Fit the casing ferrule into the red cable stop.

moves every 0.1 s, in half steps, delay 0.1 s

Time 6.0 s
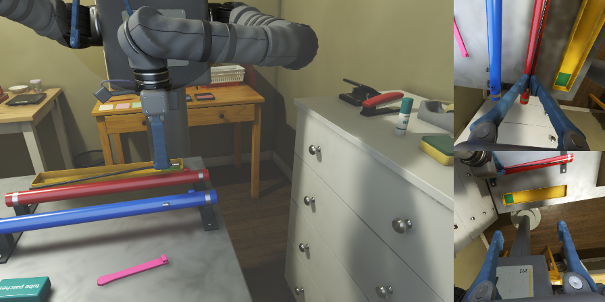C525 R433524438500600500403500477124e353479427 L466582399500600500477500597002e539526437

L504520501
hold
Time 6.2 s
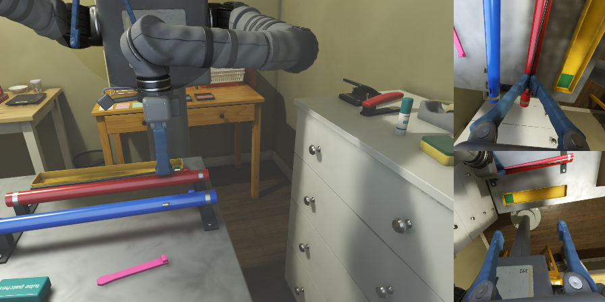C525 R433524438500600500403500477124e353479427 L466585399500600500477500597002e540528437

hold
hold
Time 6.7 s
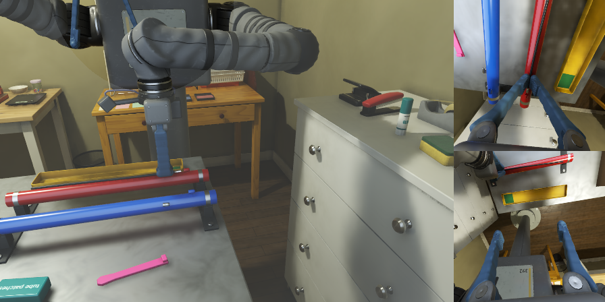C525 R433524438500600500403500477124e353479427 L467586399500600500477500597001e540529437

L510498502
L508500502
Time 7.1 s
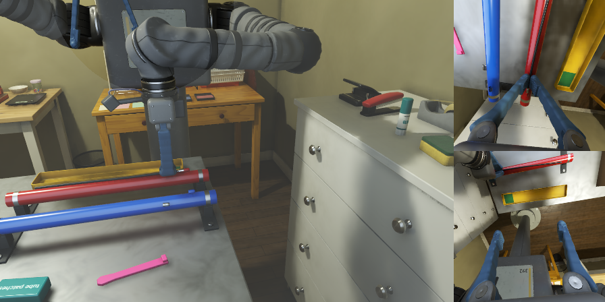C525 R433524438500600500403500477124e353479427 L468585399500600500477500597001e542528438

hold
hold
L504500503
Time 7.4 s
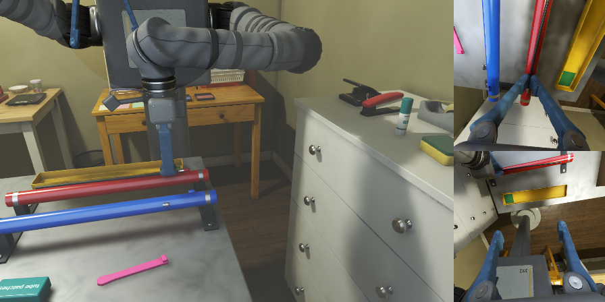C525 R433524438500600500403500477124e353479427 L468586399500600500477500597001e542528438

L505500503
L509500504
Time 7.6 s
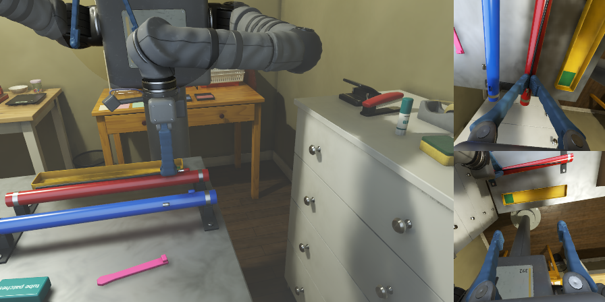C525 R433524438500600500403500477124e353479427 L468585399500600500477500597001e542528438

L512502502
L514502503
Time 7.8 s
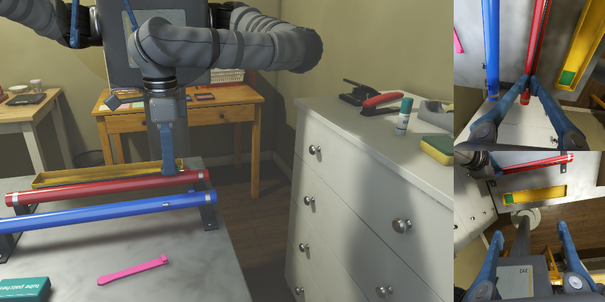C525 R433524438500600500403500477124e353479427 L469585399500600500478500597001e543528438

L514502503
hold
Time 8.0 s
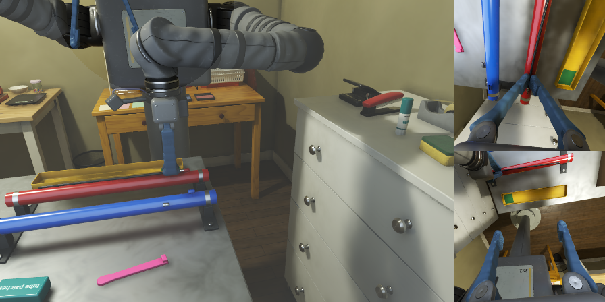C525 R433524438500600500403500477124e353479427 L470586400500600500477500597001e543528439

hold
hold
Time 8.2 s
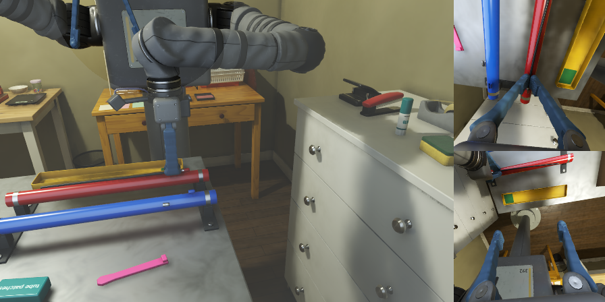C525 R433524438500600500403500477124e353479427 L470586400500600500477500597001e544528439

L502500500
L500500500
L498500500
hold
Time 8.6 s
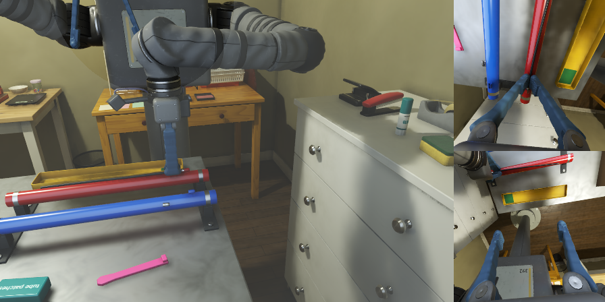C525 R433524438500600500403500477124e353479427 L470585400500600500477500597001e544528439

hold
hold
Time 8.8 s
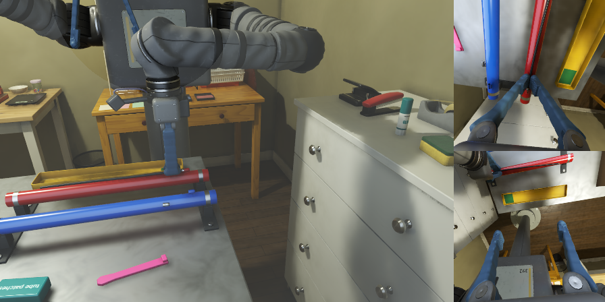C525 R433524438500600500403500477124e353479427 L470586400500600500477500597001e544528439

L498500500
hold
hold
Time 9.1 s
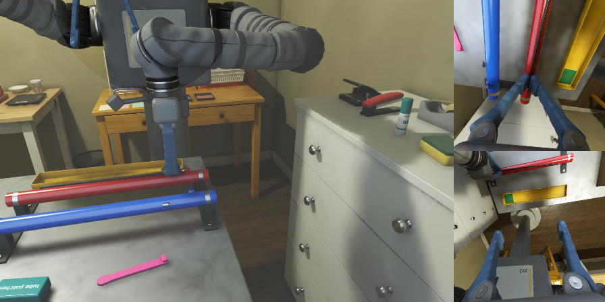C525 R433524438500600500403500477124e353479427 L470586400500600500477500597001e543528439

L498500500
hold
hold
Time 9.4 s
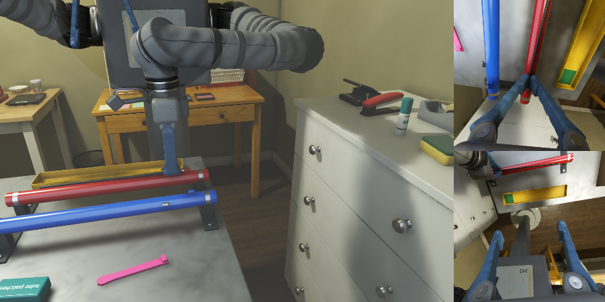C525 R433524438500600500403500477124e353479427 L470586400500600500477500597001e543528439

hold
L500500500500500500518
hold
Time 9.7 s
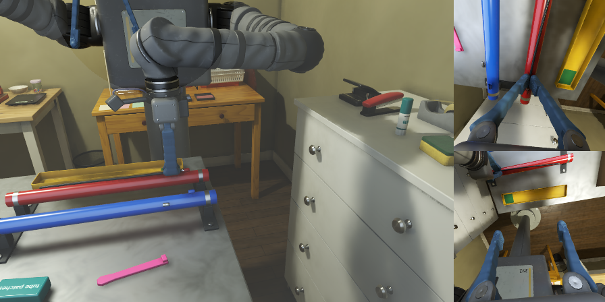C525 R433524438500600500403500477124e353479427 L470586400500600500477500597001e543528439

hold
hold
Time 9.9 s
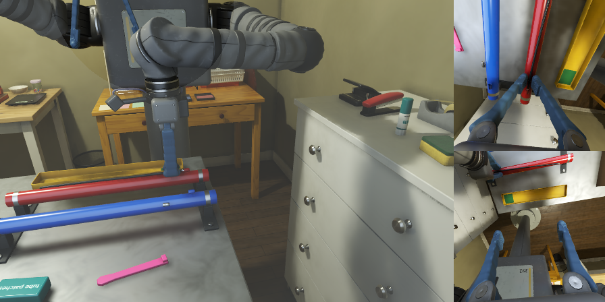C525 R433524438500600500403500477124e353479427 L470586400500600500477500597021e543528439

L500498500500500500526
L500480502e500496500
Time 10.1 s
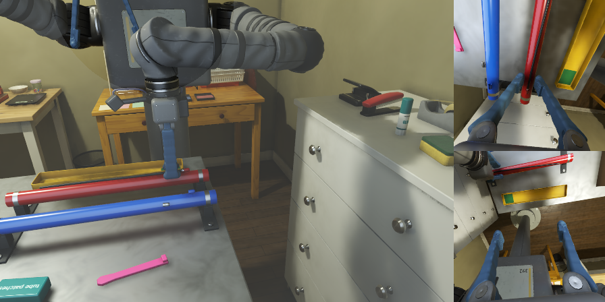C525 R433524438500600500403500477124e353479427 L470586400500600500477500597029e543528439

L501458504
L504432513
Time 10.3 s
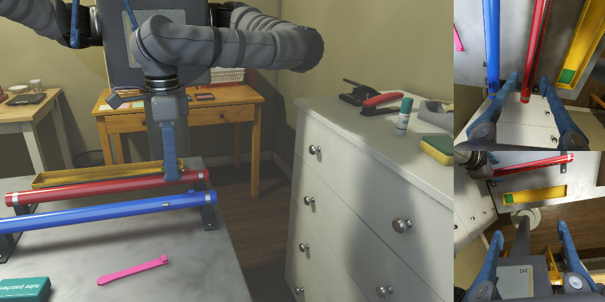C525 R433524438500600500403500477124e353479427 L470584400500600500477500597050e543528438

L507416524
L511412537
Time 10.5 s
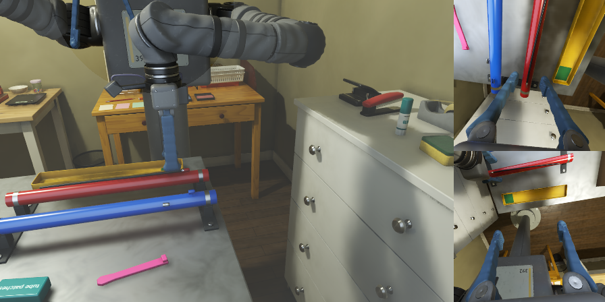C525 R433524438500600500403500477124e353479427 L470577401500600500477500597050e544525438

L514418544
L514434544
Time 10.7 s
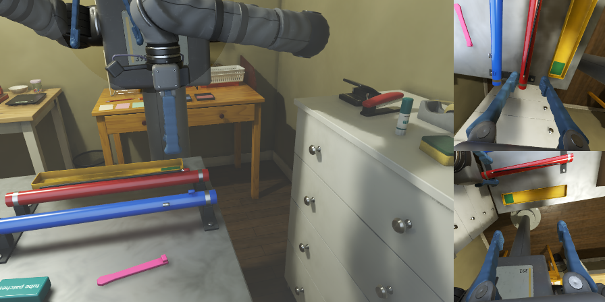C525 R433524438500600500403500477124e353479427 L471569404500600500477500597050e545520439

L511448537
L505468524
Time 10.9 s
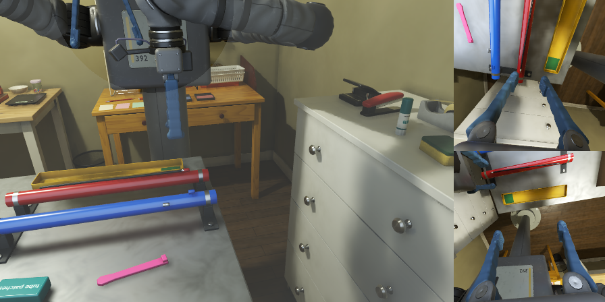C525 R433524438500600500403500477124e353479427 L472564408500600500477500597050e547516440

hold
hold
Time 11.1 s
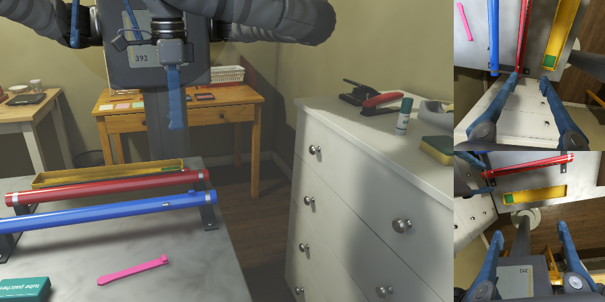C525 R433524438500600500403500477124e353479427 L473561410500600500477500597050e549514441

hold
hold
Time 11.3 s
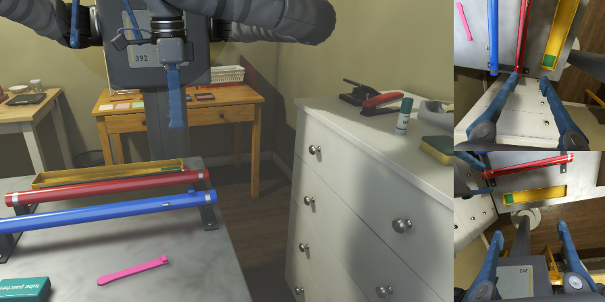C525 R433524438500600500403500477124e353479427 L473561410500600500477500597050e549513440

hold
hold
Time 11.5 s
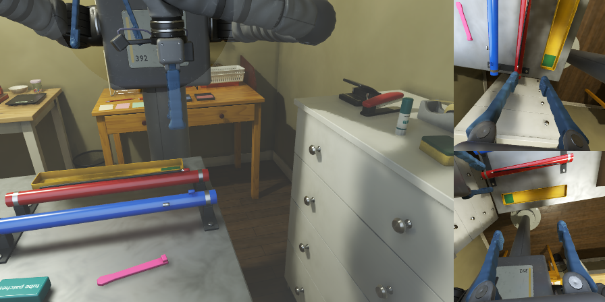C525 R433524438500600500403500477124e353479427 L473561410500600500477500597050e549513440

hold
hold
